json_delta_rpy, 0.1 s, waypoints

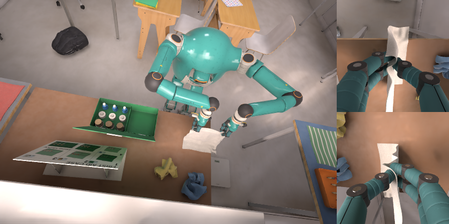R 486 -1 176, 20 -1 -98, -98 1 -20, 0, tips 0 -3 146, 12 4 147, -12 5 147. L 484 184 173, 21 0 -98, 98 -1 21, 0, tips 0 5 147, 12 -4 148, -12 -5 148. Base. Camera 840 -290 1028, -45 12 -89, -11 98 18

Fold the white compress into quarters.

{"right": {"position": {"x": -19.2, "y": 0.0, "z": -21.1}, "rotation": {"roll": 0.9, "pitch": 3.7, "yaw": 0.3}, "thumb": {"thumb_x": 0.0, "thumb_y": 18.4, "thumb_z": -10.0}, "index": {"index_x": 0.0, "index_y": -15.8, "index_z": -7.3}, "middle": {"middle_x": 0.0, "middle_y": -13.5, "middle_z": -6.8}}, "left": {"position": {"x": -19.2, "y": 1.1, "z": -20.5}, "rotation": {"roll": 0.1, "pitch": 3.4, "yaw": 0.2}, "thumb": {"thumb_x": 0.0, "thumb_y": -18.7, "thumb_z": -9.7}, "index": {"index_x": 0.0, "index_y": 15.6, "index_z": -7.9}, "middle": {"middle_x": 0.0, "middle_y": 15.2, "middle_z": -7.4}}, "base": {"forward": 0.0, "left": 0.4, "turn_left": 0.0}}
